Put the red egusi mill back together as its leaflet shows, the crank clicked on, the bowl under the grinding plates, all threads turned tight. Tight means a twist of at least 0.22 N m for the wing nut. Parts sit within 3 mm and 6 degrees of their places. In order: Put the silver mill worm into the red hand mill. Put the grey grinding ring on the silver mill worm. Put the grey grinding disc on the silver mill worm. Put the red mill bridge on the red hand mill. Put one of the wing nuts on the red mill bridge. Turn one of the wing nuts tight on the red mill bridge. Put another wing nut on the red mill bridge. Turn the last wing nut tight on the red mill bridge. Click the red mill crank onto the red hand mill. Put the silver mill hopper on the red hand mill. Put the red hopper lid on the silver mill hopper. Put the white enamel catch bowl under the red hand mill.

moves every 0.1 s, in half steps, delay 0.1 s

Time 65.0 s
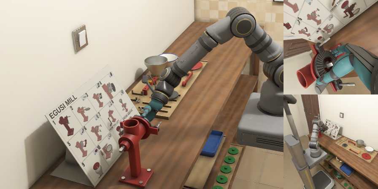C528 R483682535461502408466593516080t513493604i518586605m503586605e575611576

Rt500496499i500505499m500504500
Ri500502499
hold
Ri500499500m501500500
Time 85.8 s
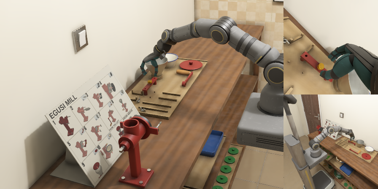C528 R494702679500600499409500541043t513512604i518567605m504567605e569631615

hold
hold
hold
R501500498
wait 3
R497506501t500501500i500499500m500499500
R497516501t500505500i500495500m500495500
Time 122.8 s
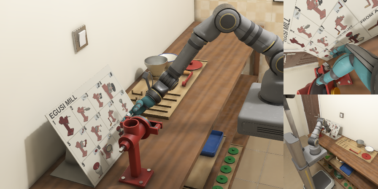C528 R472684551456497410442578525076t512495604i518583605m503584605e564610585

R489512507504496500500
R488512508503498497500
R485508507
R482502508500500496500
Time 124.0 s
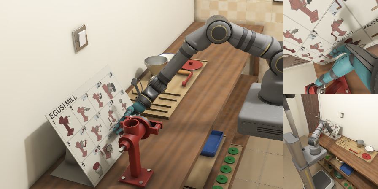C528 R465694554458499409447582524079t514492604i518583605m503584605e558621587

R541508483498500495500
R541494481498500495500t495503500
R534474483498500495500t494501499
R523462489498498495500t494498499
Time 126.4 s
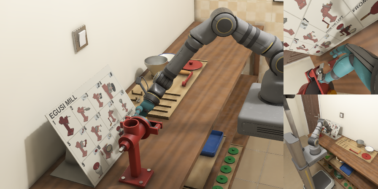C528 R473689551458500409462591517072t507499604i518583605m503584605e562613586

R464508521t505494499
R468522518t506496500
R481536510t507499501
R494542504t506502501
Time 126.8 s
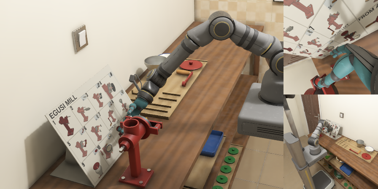C528 R467690553458500409462591517081t509489602i518583605m503584605e559618586

R512540496t505505502
R525532490t503507502
R535518486t501508502
R541504483t498508502
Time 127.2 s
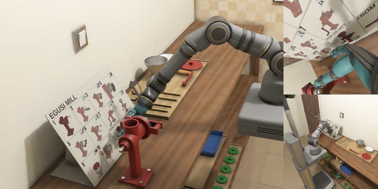C528 R468696553458499409462591517081t517490603i518583605m503584605e558620587

R536486484t495507501
R532470484
R518458492t490499500
R503454499t491496499
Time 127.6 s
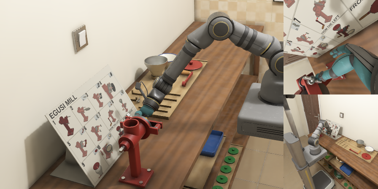C528 R474695550458500409463591517068t517503606i518583605m503584605e561614587

R486458508t493492499
R473468515t497491498
R465486519t501491498
R463502520t504493498
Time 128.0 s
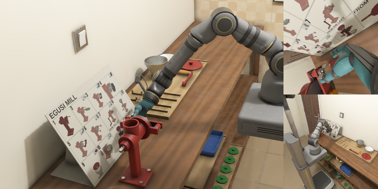C528 R472688551458500409462591517074t506497605i518583605m503584605e562613587

R468520518t506495499
R475532514t507498500
R491540507t507501501
R504542500t506504502e486522497
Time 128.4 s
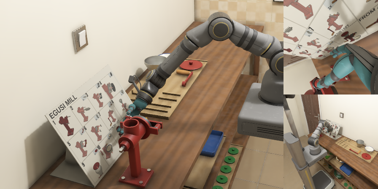C528 R467691554458500409462591517081t511489602i518583605m503584605e558619587

R520534493t504506502
R531524486t501508502
R538508484t498508502
R539494482t496507501
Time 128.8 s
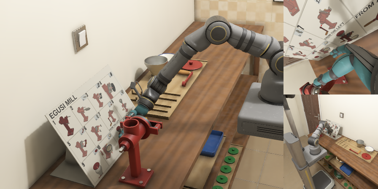C528 R469697553458499409462591517080t518491604i518583605m503584605e558620587

R532480484t492505501
R524470488t490501500
R510468495t491498499
R503470499t493494499
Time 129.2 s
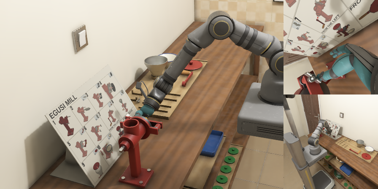C528 R474694550458500409463591517068t514503606i518583605m503584605e561614587

R497478501t496492498
Rt499491498
Rt501492498
Rt503492499
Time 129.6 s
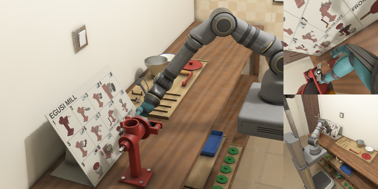C528 R474691550458500409462591517072t508499605i518583605m503584605e562613586

hold
Rt505495499
R498494506t505498500
R495490507t506499500
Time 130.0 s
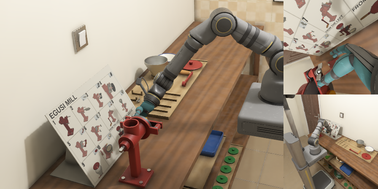C528 R474691550458500409462591517079t509492604i518583605m503584605e562613586

R491486507
R488486508t505500500
R486488510t505500500
R486492510t504501500
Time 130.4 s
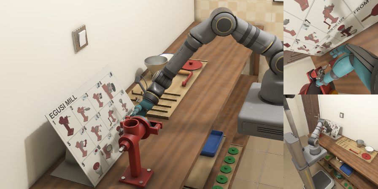C528 R473689551458500409462591517078t512493604i518583605m503584605e562613586

R483496511
R483500511t503502501
R483504511t503503501
R484508509
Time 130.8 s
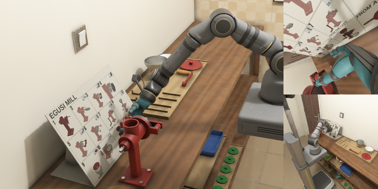C528 R470688552458500409462591517079t513492604i518583605m503584605e561614587

R486510508t502505501
R489514507
R492516505t500505501
R494518504
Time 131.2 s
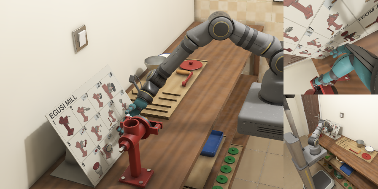C528 R467690553458500409462591517079t516492604i518583605m503584605e559617587

R497516503t498506502
R499516502t497506502
R502514501t497507502
R503514499t496509502
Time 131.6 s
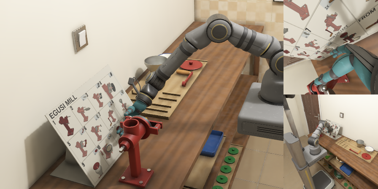C528 R467693554458499409462591517080t516491604i518583605m503584605e558619587

R505516498
R506514496t496508501
R508514496t495507500
R510512495
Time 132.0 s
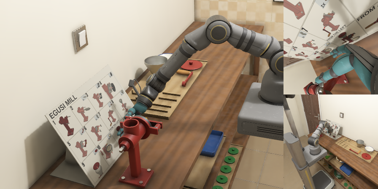C528 R467695554458500409463591517073t516498606i518583605m503584605e558620588

R513510494t493502499
R514510492t491502499
R515508493t489501499
R516506491t488500499
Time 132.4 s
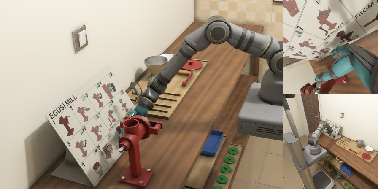C528 R468697553458499409463591517072t519499605i518583605m503584605e558620588

R518504492t486500499
R521502491t485499499
R521500489t483498499
R523498489t482496498
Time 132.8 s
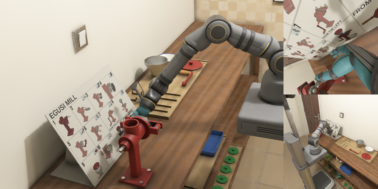C528 R470697553457500410464592517071t520500605i518583605m503584605e558619588

R524496488t480494497
R522492487t478493496
R519492488t476490496
R517494489t475488495
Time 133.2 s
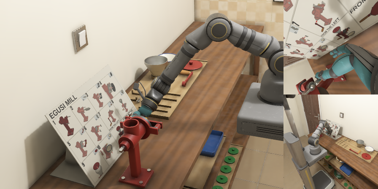C528 R472697552457500410464592517067t520504606i518583605m503584605e559617588

Rt473486494
Rt473483492
Rt471482491
Rt477486494i500498500m500498500
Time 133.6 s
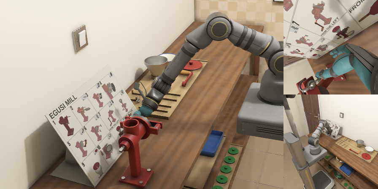C528 R472697552457500410465592517067t520504606i518583605m503584605e559617588

R512496492t490496498i500495500m500495500
R509494493t493498498i500495500m500495500
R503494497t493498499i500495500m500495500
R496494505502496505500t493497499i500498500m500498500
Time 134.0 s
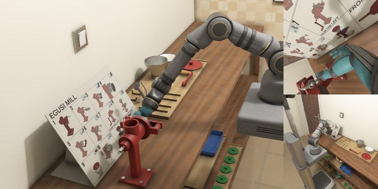C528 R472697552457500410464592517060t520507605i518579605m503579605e559617588

R499494521502496505500t493506500i500492500m500495500
R506492541504494506500t493496499i500498500m500498500
R522488562511492504500t494495499
R534482575518490504500t498494499
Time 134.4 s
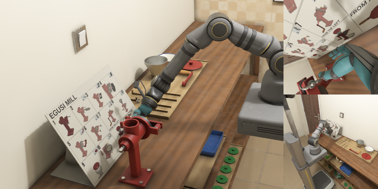C528 R473696556460500408461591517055t513507605i518573605m504575605e560617590

R546472581530484505500t500497500e533454504
R552466584540478507500i500501500
R550466583550472508500
R541470584555470508500
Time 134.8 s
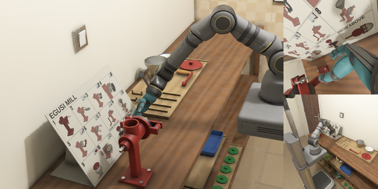C528 R481692570469517407456585530060t512502604i518575605m504576605e566609590

R532478587557470508500
R521484587557470508500
R513490590557468508500
R508496593557468508500
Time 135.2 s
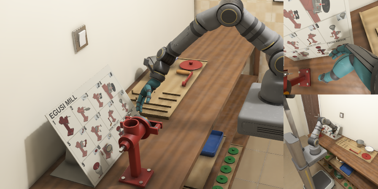C528 R486689585483547413445568548061t512502604i518575605m504576605e570604590

R503500595559470509500
R501504594559470509500
R499504594559470509500
R499508594557470508500
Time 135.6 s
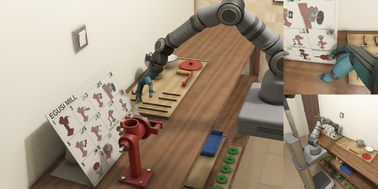C528 R487690602495574433432546556061t512502604i518575605m504576605e570604590

R494512596557470508500
R488520600557472508500
R478528603559470509500
R469536606557472508500
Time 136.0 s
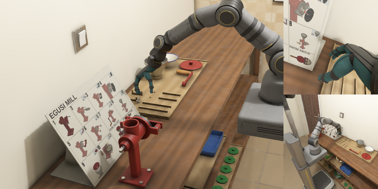C528 R486693618500591458421526555061t512502604i518576605m504576605e568606591

R463540599553474507500
R462540590547476507500
R467534571536482507500
R477526551526488505500
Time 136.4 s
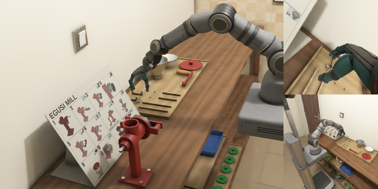C528 R480700638500600492411504545061t512502604i518576605m504576605e562616597

R487516529514494503500
hold
R499502504
hold
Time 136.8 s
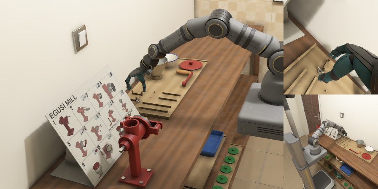C528 R477703644499600500409499541061t512502604i518576605m504576605e561619599

hold
R499508502t500504500i500496500m500496500
R496518505t500510500i500490500m500490500
R495532507t500512500i500488500m500488500
R495544507500502500500t500511500i500488500m500488500
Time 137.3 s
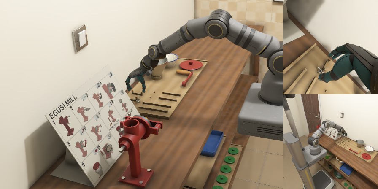C528 R477705644499600500409499541054t512506605i518572605m504572605e560620599

R498552506t500511500i500488500m500488500
R499552504t500510500i500495500m500495500
R499544502t500503500i500495500m500495500
R499532502500500500500t500504500
